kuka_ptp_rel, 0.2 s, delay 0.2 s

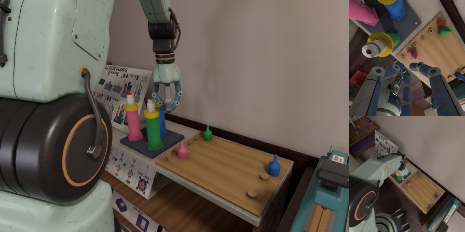R joints -40 19 109 -6 47 106, 344 292 194, 0 0 -100, 47 -88 0, 14, tips 0 -15 146, 13 8 147, -13 8 147. Torso joints 284. Base. Camera -22 -268 448, 52 75 -40, 81 -59 -5

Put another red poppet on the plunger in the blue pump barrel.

PTP_REL {A1 0.38, A2 1.46, A3 0.55, A4 -0.22, A5 -2.02, A6 -0.04}
